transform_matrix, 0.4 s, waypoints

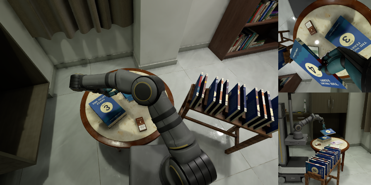R 461 241 683, 51 -85 -17, -9 15 -98, 6, tips 13 29 104, 20 47 106, 4 47 105. Base. Camera 14 156 1235, 60 -3 -80, -5 -100 0
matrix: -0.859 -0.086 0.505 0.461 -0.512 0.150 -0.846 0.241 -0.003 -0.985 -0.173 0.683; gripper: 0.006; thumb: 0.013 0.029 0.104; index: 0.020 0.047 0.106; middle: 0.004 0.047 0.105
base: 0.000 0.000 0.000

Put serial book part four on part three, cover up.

matrix: -0.859 -0.084 0.506 0.460 -0.513 0.148 -0.846 0.240 -0.004 -0.985 -0.170 0.684; gripper: 0.000; thumb: 0.017 0.051 0.095; index: 0.017 0.035 0.101; middle: 0.004 0.039 0.102
base: -0.014 0.065 0.165
